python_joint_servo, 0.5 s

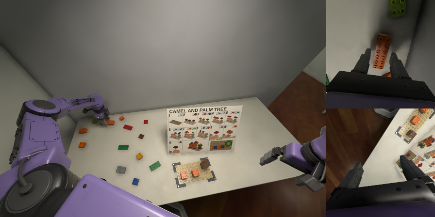R joints 153 80 36 132 67 109 -152, 370 -300 1086, 0 0 -100, 26 97 0, 94. L joints 85 64 48 58 -47 -59 -69, 462 595 795, 0 0 -100, 94 35 0, 49. Torso joints 824. Base. Camera 123 28 1537, 61 23 -76, 35 -93 0
right.servo_j([2.663, 1.394, 0.626, 2.311, 1.170, 1.904, -2.658])
right.gripper.move(0.094)
left.servo_j([1.484, 1.124, 0.831, 1.016, -0.824, -1.023, -1.209])
left.gripper.move(0.049)
torso.move(0.824)
base.move(0.000, 0.000, 0.000)

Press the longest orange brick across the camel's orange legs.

left.servo_j([1.421, 1.085, 0.843, 0.955, -0.780, -0.992, -1.253])
